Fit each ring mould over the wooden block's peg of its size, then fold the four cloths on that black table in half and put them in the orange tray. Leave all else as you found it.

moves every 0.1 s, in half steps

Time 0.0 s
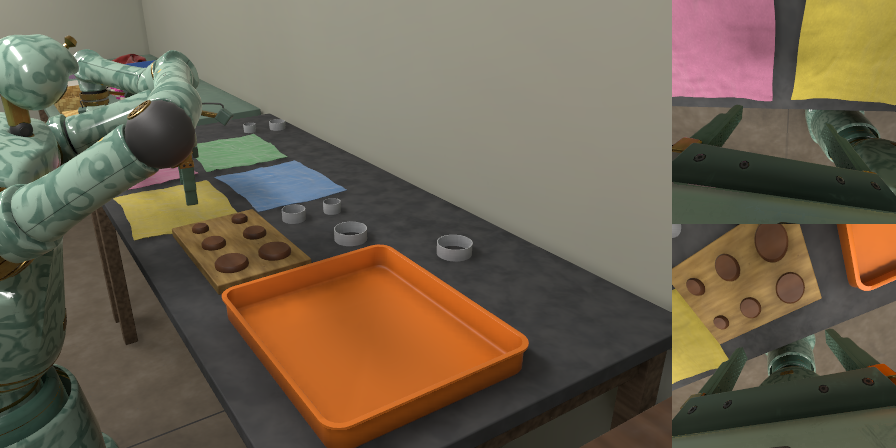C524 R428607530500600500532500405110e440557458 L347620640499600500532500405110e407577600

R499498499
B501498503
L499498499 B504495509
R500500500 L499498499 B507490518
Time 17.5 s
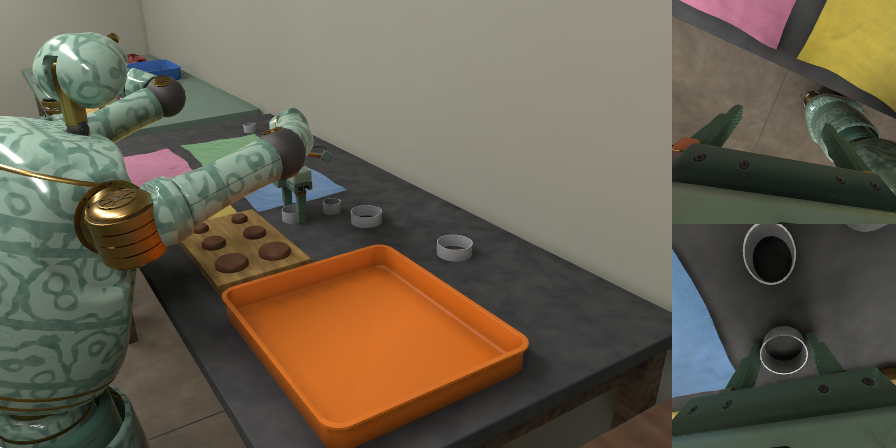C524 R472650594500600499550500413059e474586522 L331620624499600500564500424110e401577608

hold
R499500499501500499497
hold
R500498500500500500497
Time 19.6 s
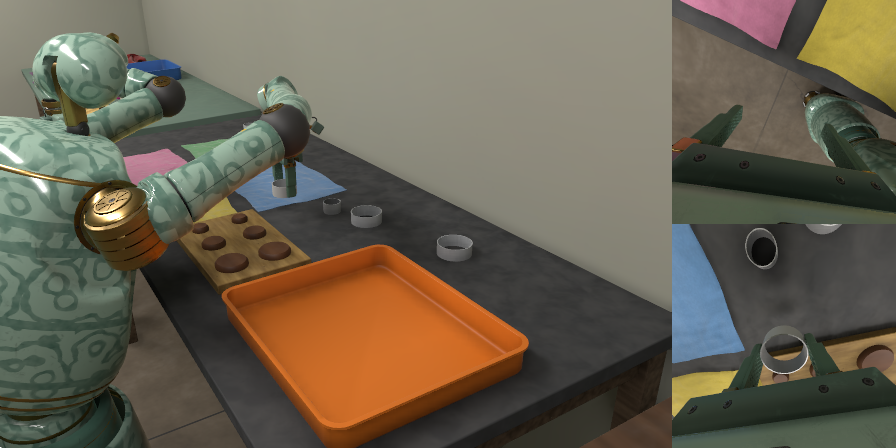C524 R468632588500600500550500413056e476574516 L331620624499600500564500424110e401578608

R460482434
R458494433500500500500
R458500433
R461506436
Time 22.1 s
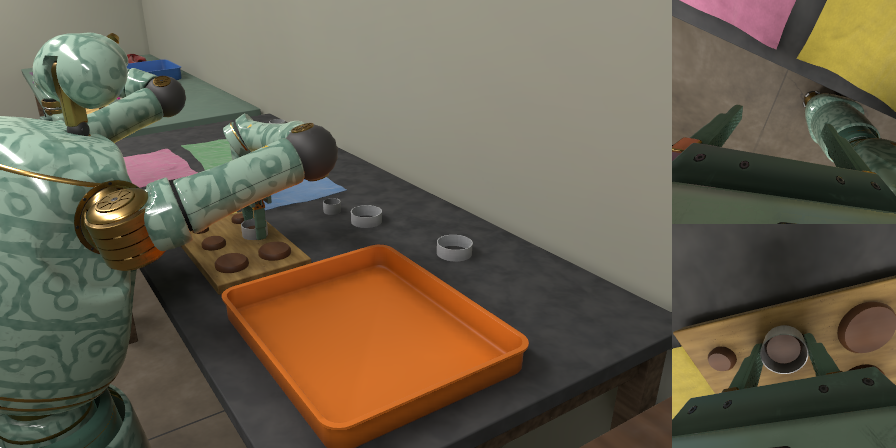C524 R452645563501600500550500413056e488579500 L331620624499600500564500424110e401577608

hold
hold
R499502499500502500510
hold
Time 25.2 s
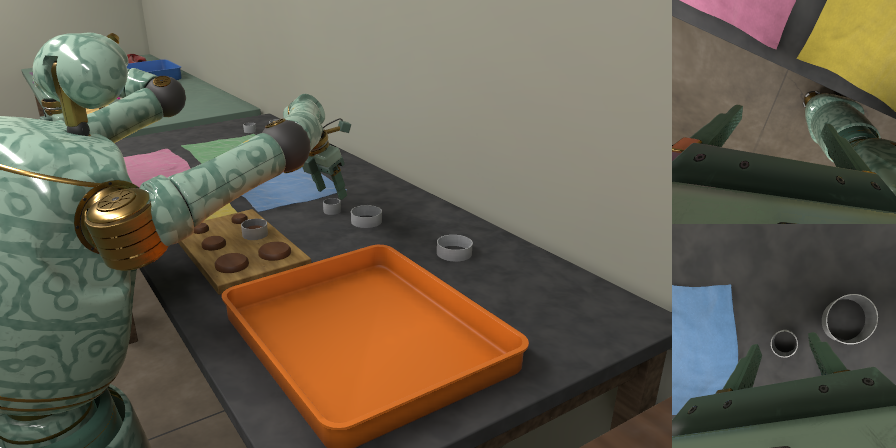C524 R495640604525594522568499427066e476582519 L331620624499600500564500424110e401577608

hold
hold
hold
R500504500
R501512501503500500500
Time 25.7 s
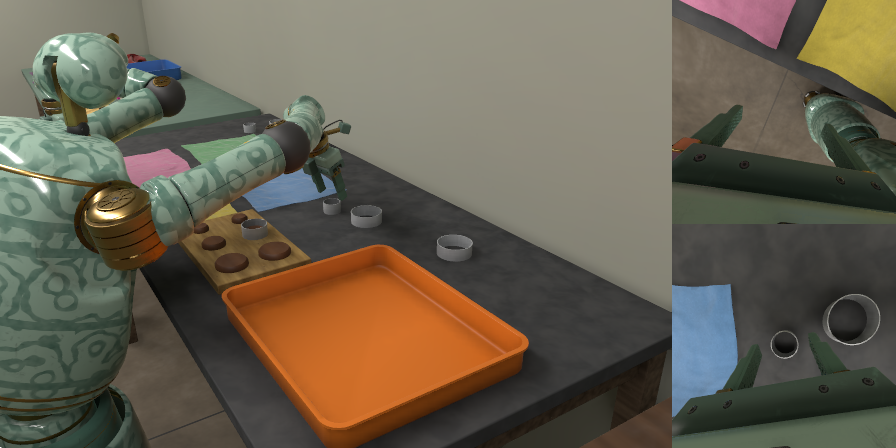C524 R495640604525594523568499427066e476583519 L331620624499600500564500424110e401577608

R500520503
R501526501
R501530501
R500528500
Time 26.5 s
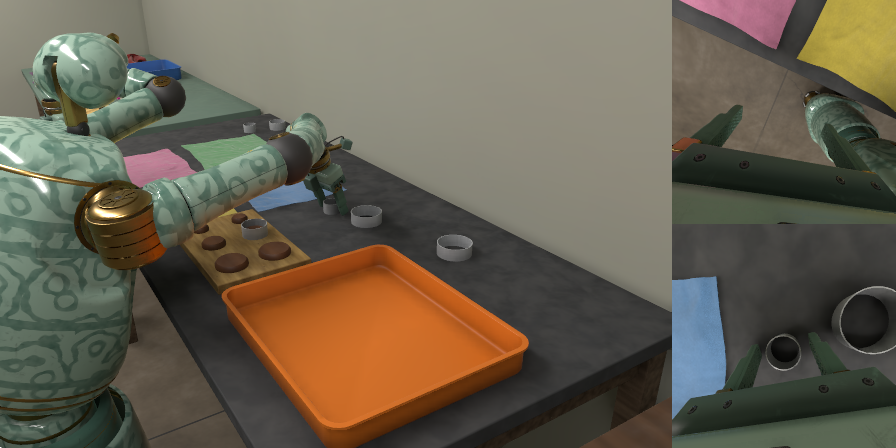C524 R495650605525594524568500427066e477588520 L331620624499600500564500424110e401577608

hold
R499498499500500500497
R500500500500500500496
hold
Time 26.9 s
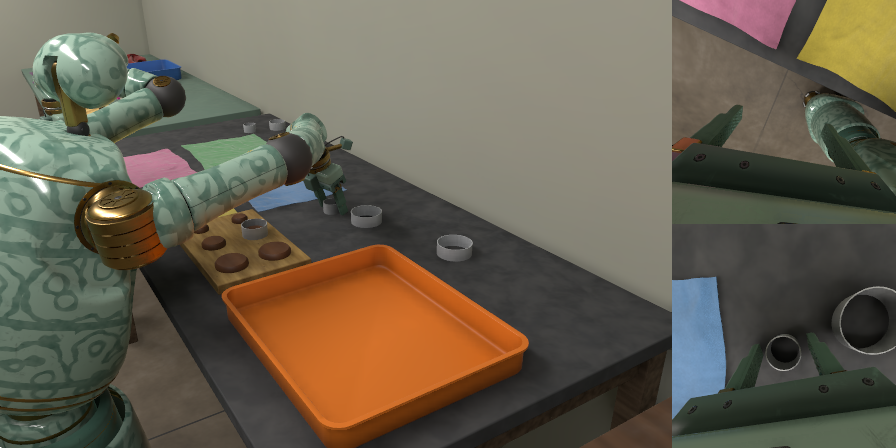C524 R496650605525594524568500427062e476588520 L331620624499600500564500424110e401577608

R499498499500500500497
hold
R499498499500500500497
hold
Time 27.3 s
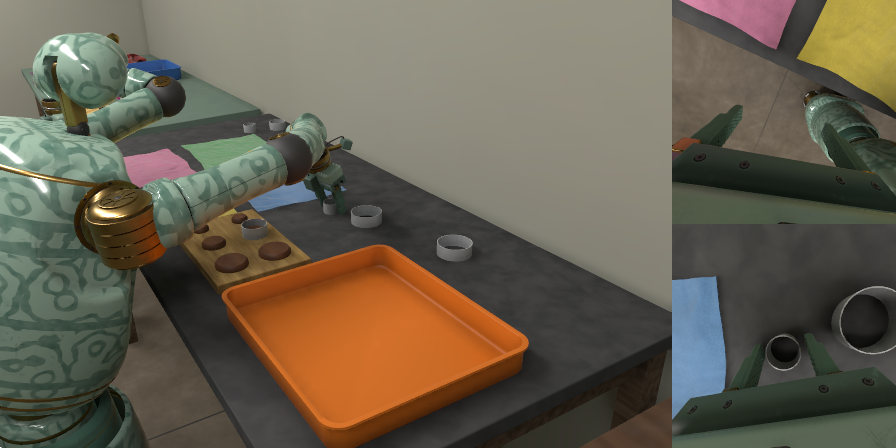C524 R495650605525594524568500427056e477588520 L331620624499600500564500424110e401577608

R500498500500500500497
R500498500
R499498499500500500497
hold
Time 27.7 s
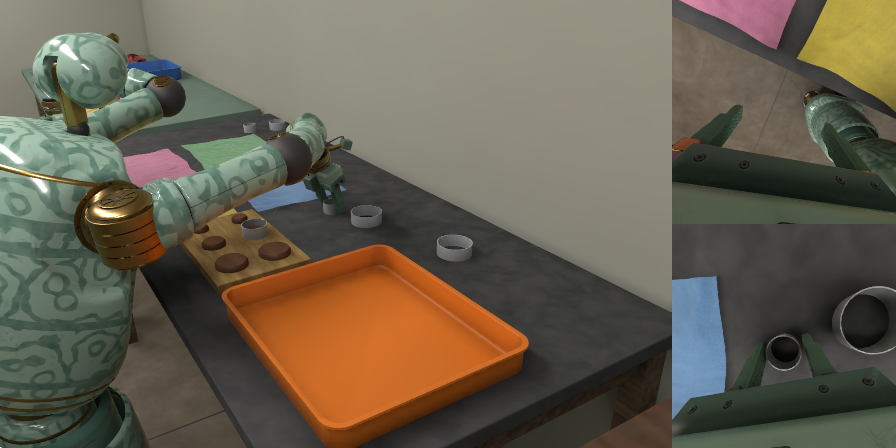C524 R495650605525594524568500427050e476588520 L331620624499600500564500424110e401577608

R499498499500500500497
hold
R500498500500500500497
hold
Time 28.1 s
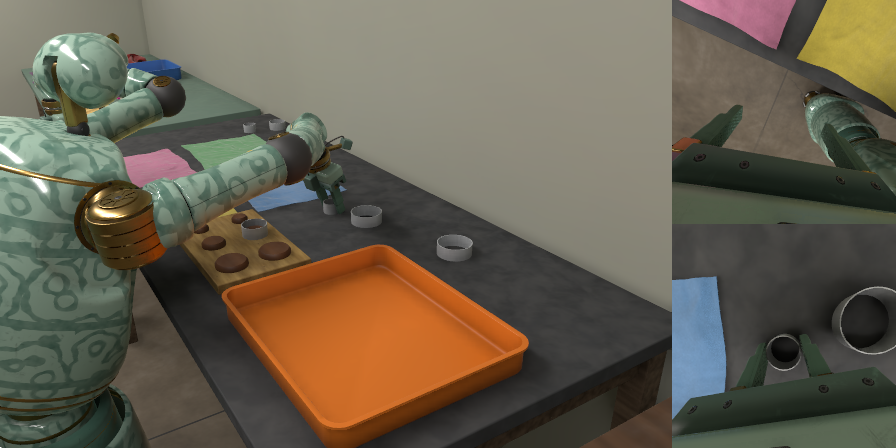C524 R495650605525594524568500427044e476588520 L331620624499600500564500424110e401577608

R499500499500500500497
hold
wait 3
R500490500
R499480499
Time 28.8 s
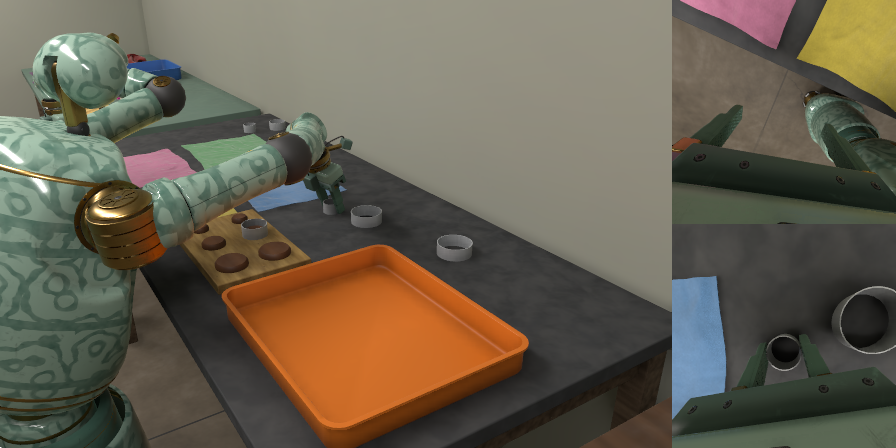C524 R495650605525594523568500427043e476588520 L331620624499600500564500424110e401578608

R499468499
R499456499
R496444498e499478493
R488436495
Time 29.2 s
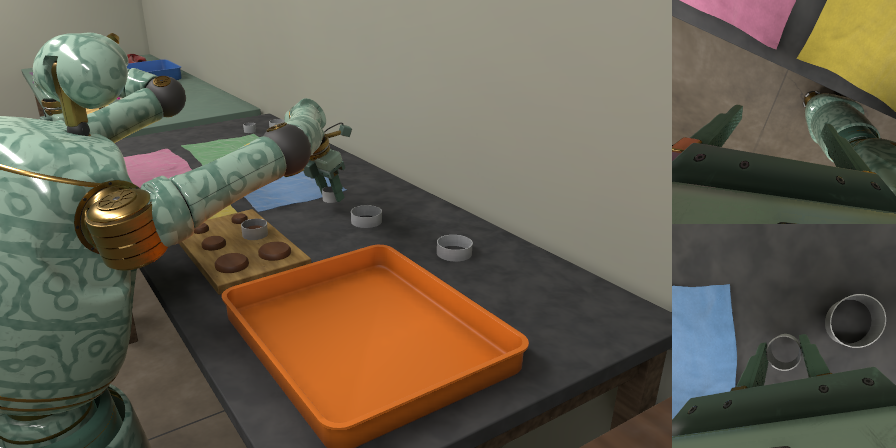C524 R495640605525594524568500427043e476583519 L331620624499600500564500424110e401577608

R465442485
R442452477
R429468469
R423482465500500500500
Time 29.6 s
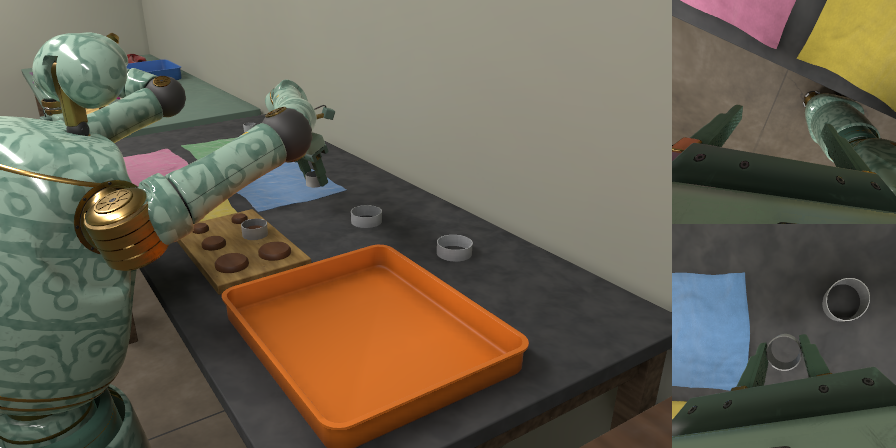C524 R484630600525594524568500427043e478575515 L331620624499600500564500424110e401578608

R420490464
R418496466500500500500
R420498467
R418500466
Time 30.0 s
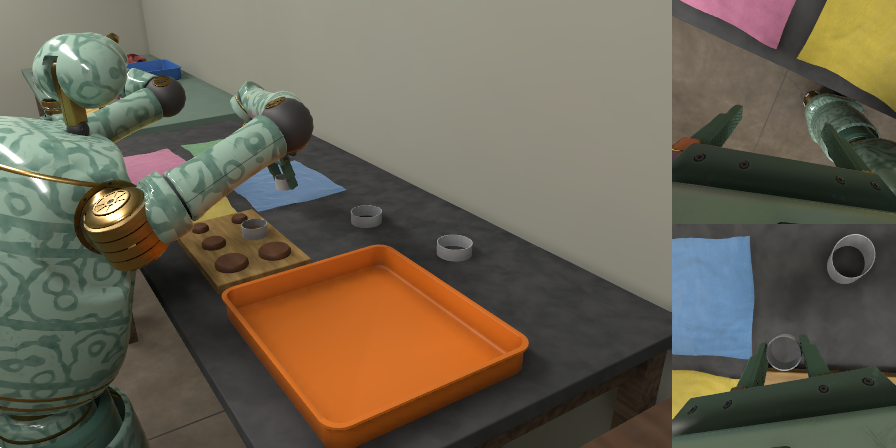C524 R467629593525594524568500427043e478570512 L331620624499600500564500424110e401578608

R418502466
R421506466
R428510471
R436516474500500500500
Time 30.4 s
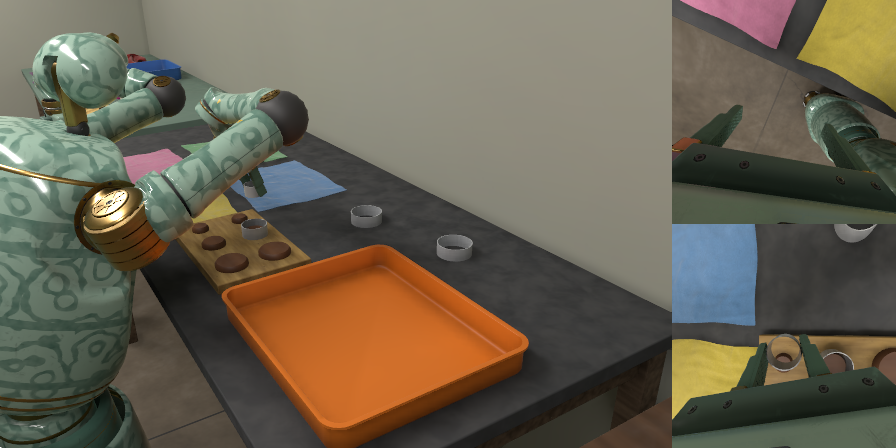C524 R449630586525594524568500427043e476567513 L331620624499600500564500424110e401578608

R453524480
R468528486
R482524492
R493516498
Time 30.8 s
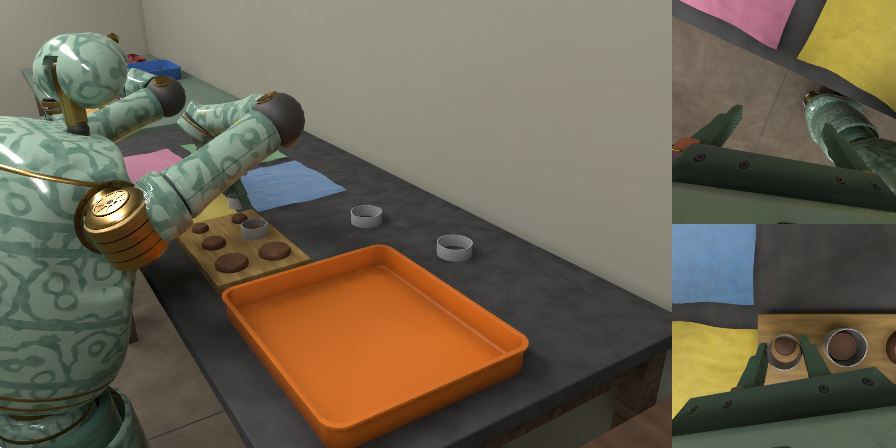C524 R442636583525594524568500427043e474569515 L331620624499600500564500424110e401578608

R497510500
R499502499
hold
hold
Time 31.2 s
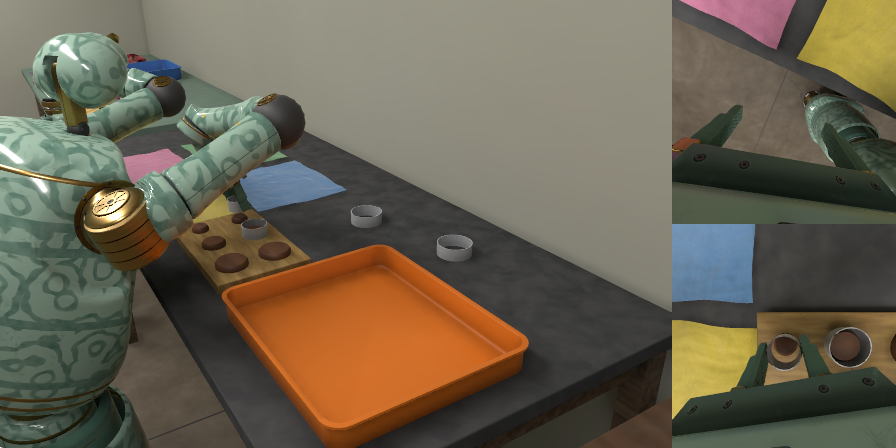C524 R442637583525594524568500427043e475570516 L331620624499600500564500424110e401577608

R500504500
R501512501
R501516501
R501518501
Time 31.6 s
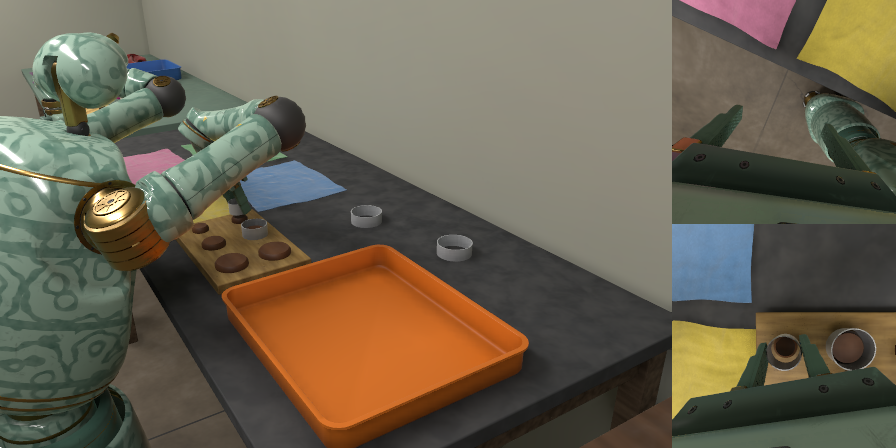C524 R442639583525594524568500427043e475571516 L331620624499600500564500424110e401577608

R500518500e504520504
R500516500
R500512500
R499510499
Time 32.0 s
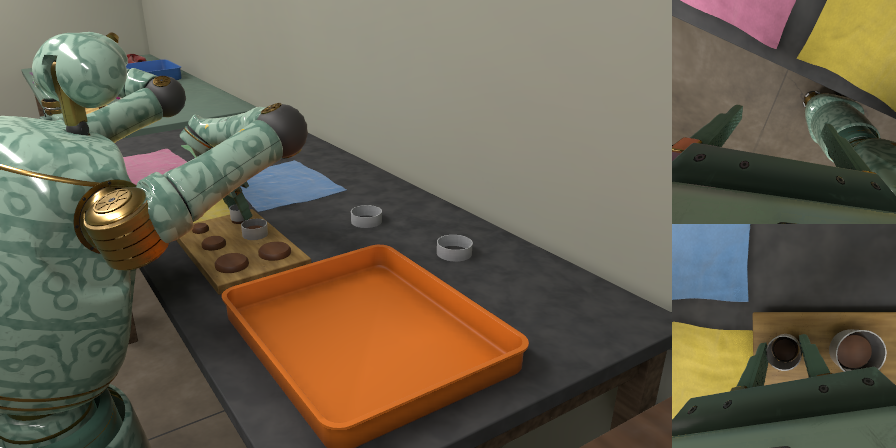C524 R442643583525594524568500427043e475575517 L331620624499600500564500424110e401577608

R499508499
R499506499
hold
hold
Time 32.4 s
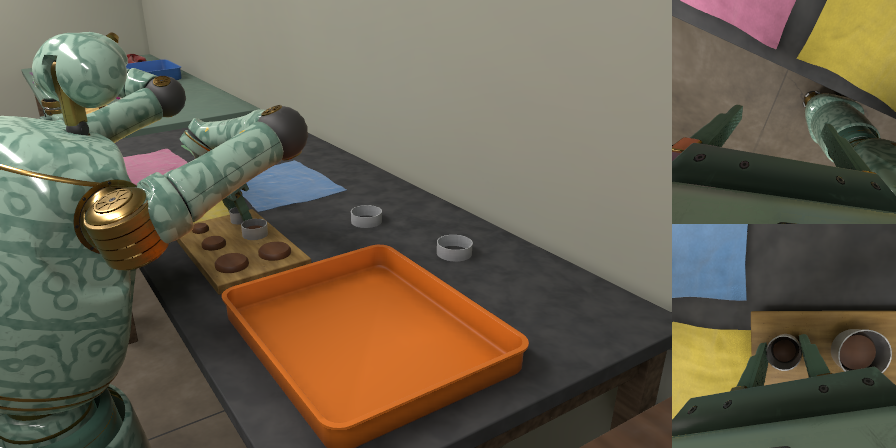C524 R442645583525594524568500427043e475575517 L331620624499600500564500424110e401577608

R500498500500500500511
hold
hold
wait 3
R499490499
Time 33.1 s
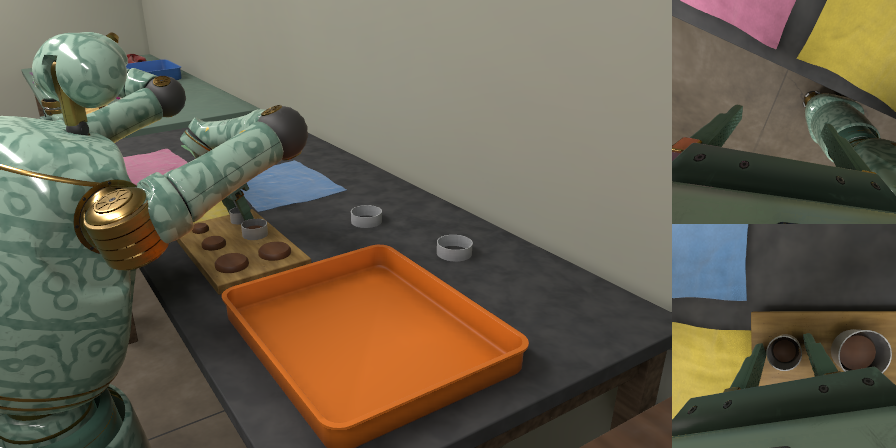C524 R442645583525594523568500427054e475575517 L331620624499600500564500424110e401577608

R499480499
R499466499
R501454499
R507440499
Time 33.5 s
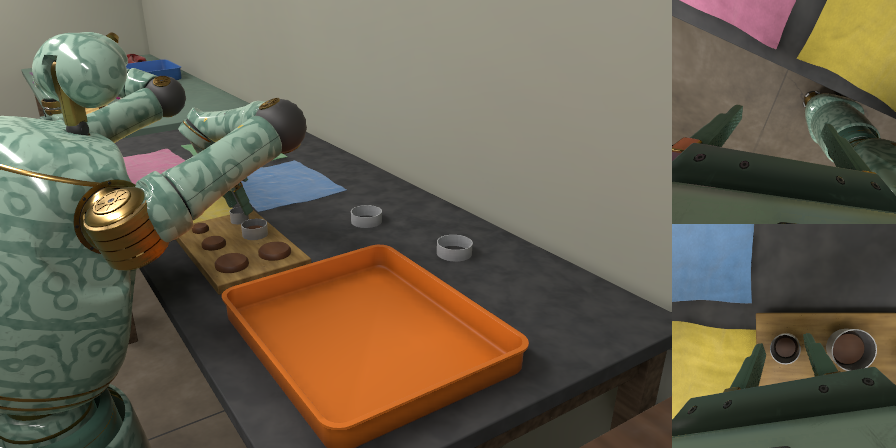C524 R442638583525594524568500427054e475571516 L331620624499600500564500424110e401577608

R516432499
R543442499499502501500
R569458502499504501500
R583476503499504501500
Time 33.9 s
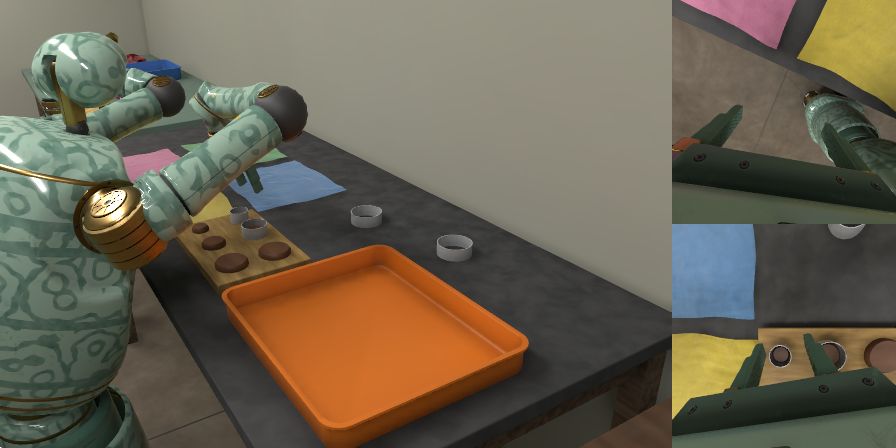C524 R451625583525594523567500426054e477565510 L331620624499600500564500424110e401577608

R588488505499504501500
R589496503499504501500
R589500503499504501500
R589502503499502501500
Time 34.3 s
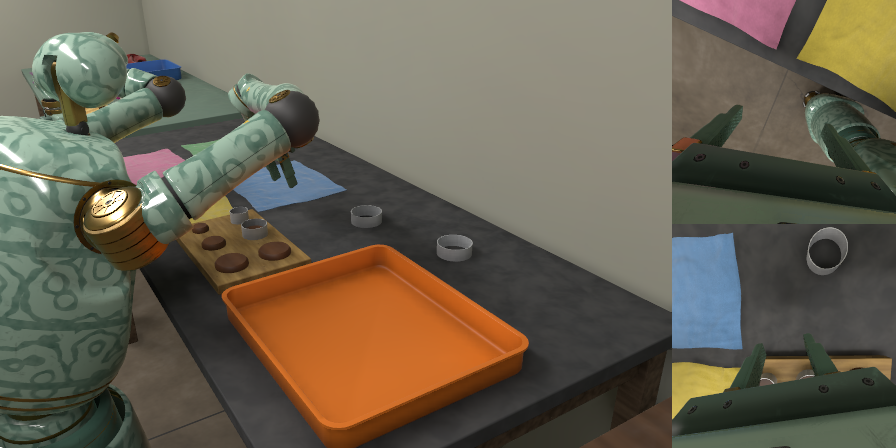C524 R471624585524595521565501424054e482566504 L331620624499600500564500424110e401577608

R589502503499502501500
R589502503499504501500
R588504505499504501500
R588508505499504501500
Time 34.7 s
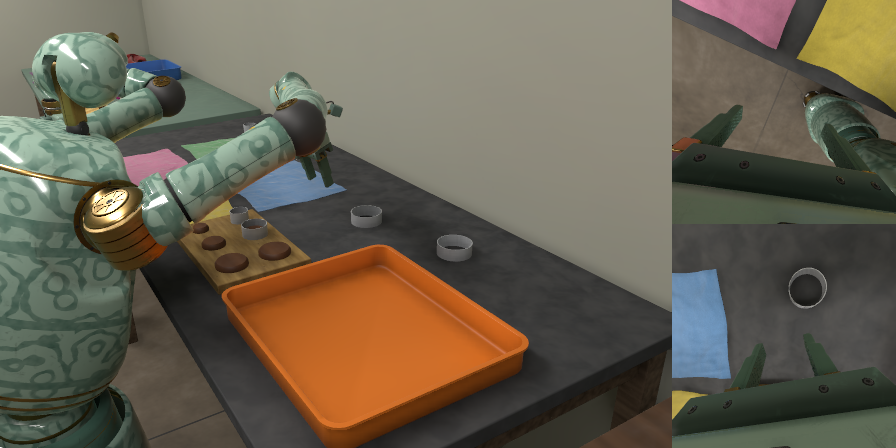C524 R491625586523596519563500423054e484570502 L331620624499600500564500424110e401577608

R585512505499504501500
R579518507
R569524508499502501500
R555528507
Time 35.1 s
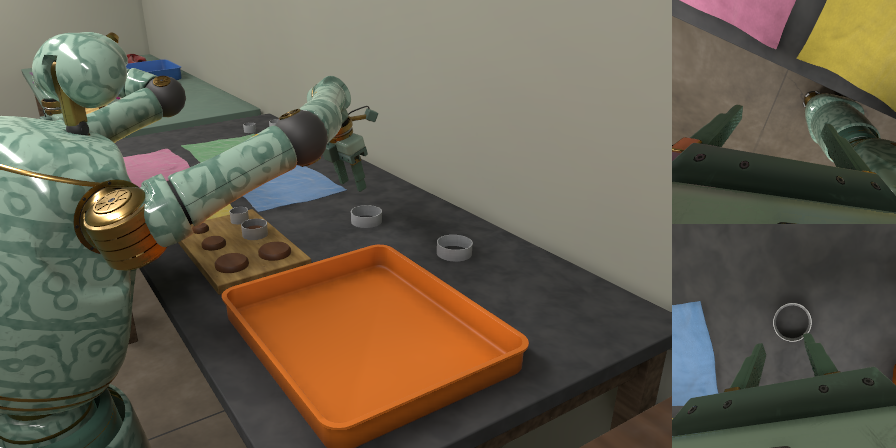C524 R509629587521596517562500421054e484575506 L331620624499600500564500424110e401577608

R538530506
R522526504
R510518502
R503508500
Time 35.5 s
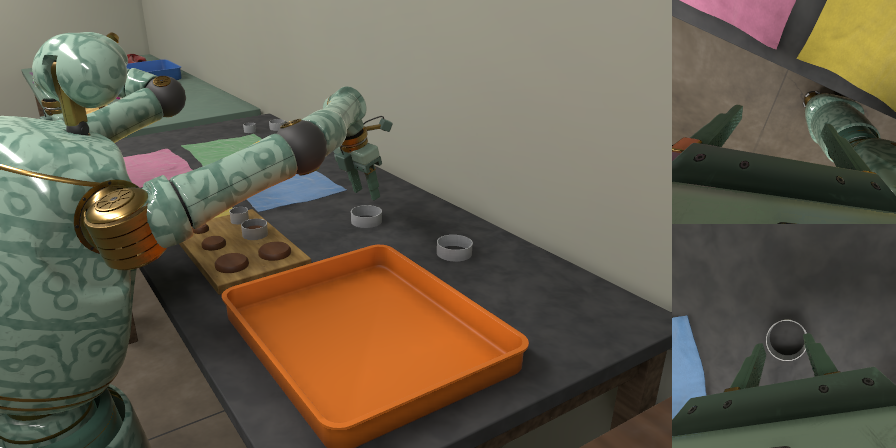C524 R515635588522596517562500421054e484580509 L331620624499600500564500424110e401577608

R500500500
hold
hold
R500504500500502500538
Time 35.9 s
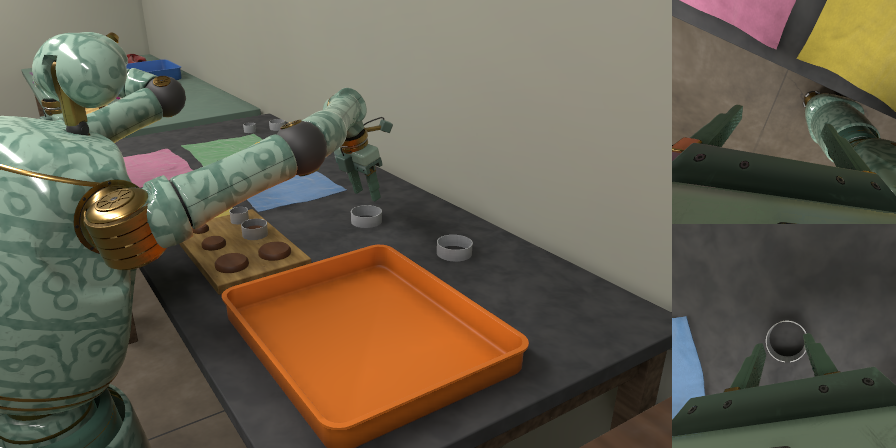C524 R516635588522596517562500421054e484580509 L331620624499600500564500424110e401577608

R500508500
R499512499
R499516499
R500520497
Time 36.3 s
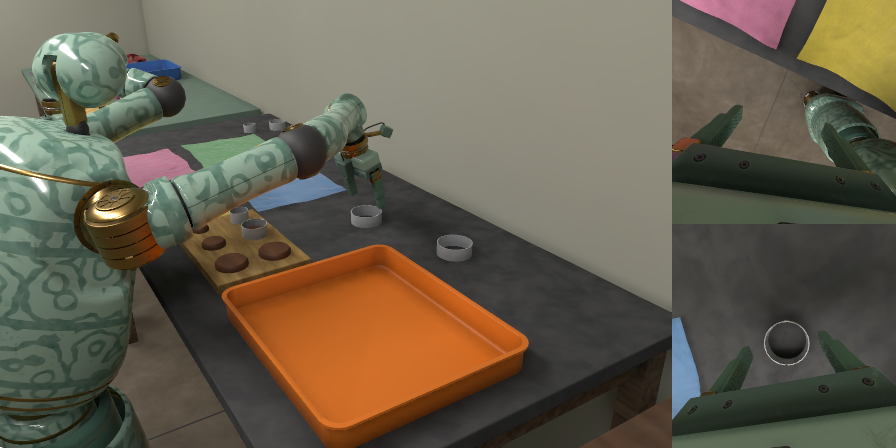C524 R516638588522596517561500421092e484581509 L331620624499600500564500424110e401577608

R501524499
R501528499
R501530499
R500530497
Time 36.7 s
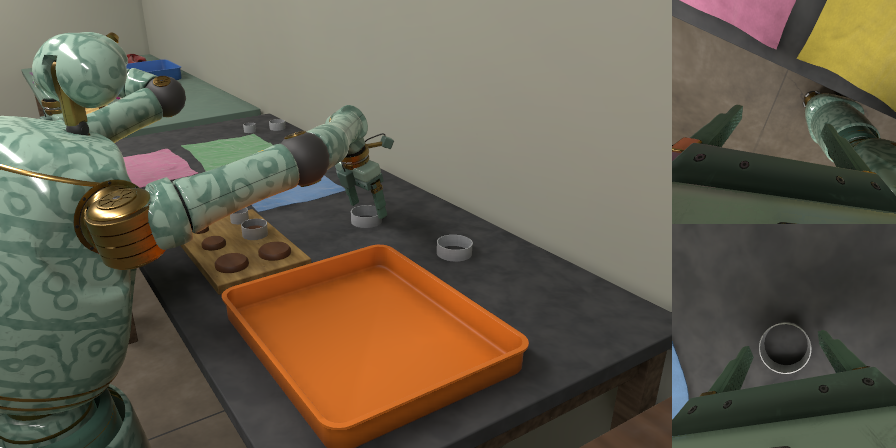C524 R516645588522596517561500421092e484585509 L331620624499600500564500424110e401577608

R499528499
R500520500
R499514499
hold
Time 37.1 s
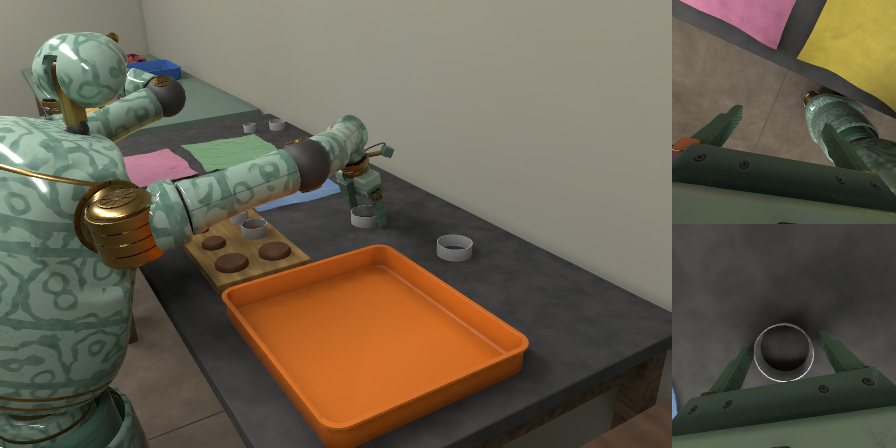C524 R516650588522596517561500421092e485588509 L331620624499600500564500424110e401577608

R499500499
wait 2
R500498500500500500497
R500498500500500500496
hold
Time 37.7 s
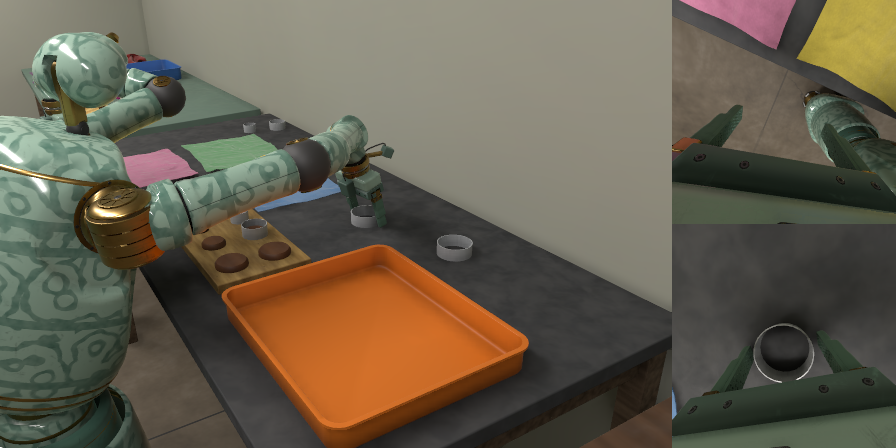C524 R516650588522596517561500421088e485588509 L331620624499600500564500424110e401577608

R497498500500500500497
hold
R499498499500500500497
hold
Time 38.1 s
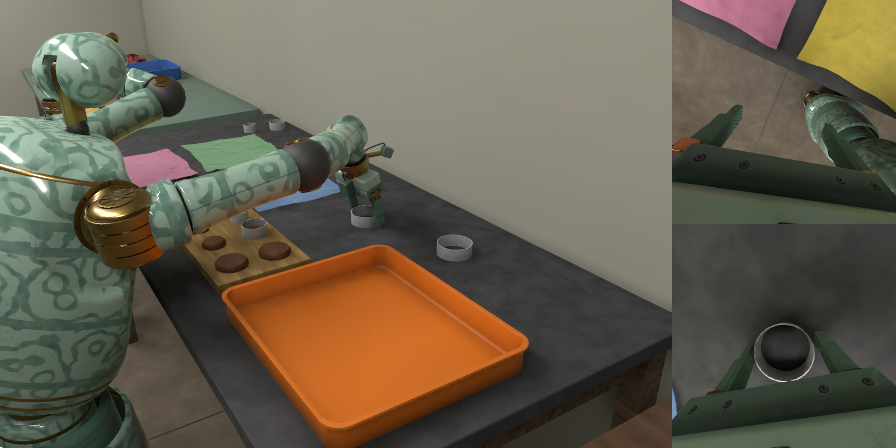C524 R516650588522596517561500421082e485588509 L331620624499600500564500424110e401577608

R500498500500500500497
R500498500
R499498499500500500497
hold
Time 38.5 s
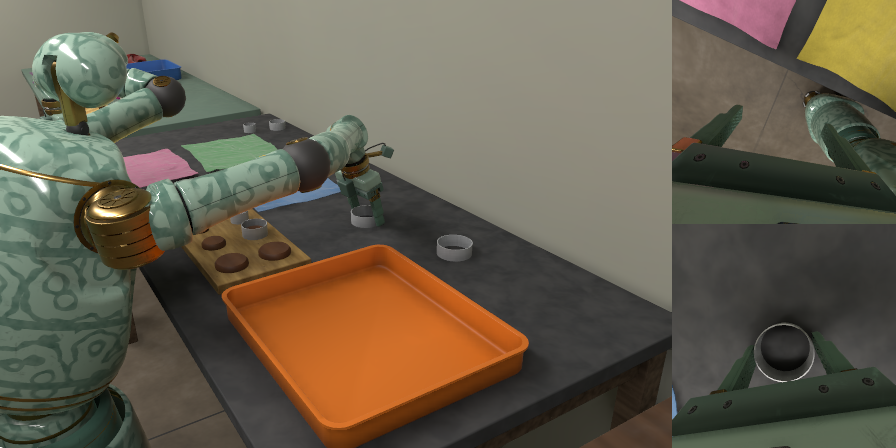C524 R516649588522596517561500421076e485588509 L331620624499600500564500424110e401577608

R499498499501500499497
hold
R500498500500500500497
hold
